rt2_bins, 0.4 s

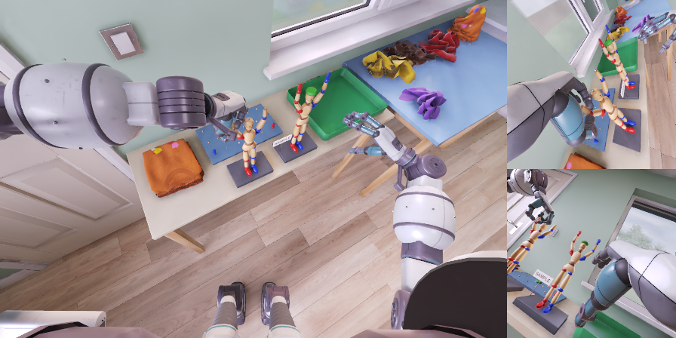R 591 -353 895, 56 66 -50, 33 38 87, 119, tips 21 -14 152, 30 130 154, 6 130 154. L 516 64 1019, 9 0 -100, -90 42 -8, 4, tips 22 -39 133, 30 -71 134, 9 -56 79. Base. Camera 120 0 1509, 47 0 -88, 1 -100 0

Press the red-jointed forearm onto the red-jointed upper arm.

0 128 128 128 128 128 128 0 128 128 128 128 128 128 128 128 128 128 128 128 128 128 128 224 130 127 128 124 120 128 128 129 136 128 128 128
